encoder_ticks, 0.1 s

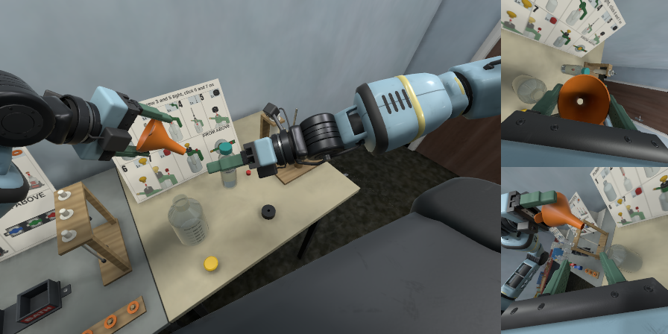R joints 129 57 -131 125 -124 -7 76, 452 -99 1052, 34 88 -34, 54 -48 -69, 55. L joints 85 25 -52 105 66 -74 -101, 544 6 1103, 39 -62 -68, 7 -72 69, 79. Torso joints 467. Base. Head -24 47. Camera 146 -33 1385, 62 -28 -74, -41 -91 0
3513,2697,559,3469,633,1972,2911,55,3012,2338,1456,3238,2805,1210,903,79,467,0,0,2048,1773,2588

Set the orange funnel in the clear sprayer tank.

3470,2727,565,3480,518,2013,2758,55,3070,2317,1380,3232,2778,1147,795,75,467,0,0,2048,1774,2588
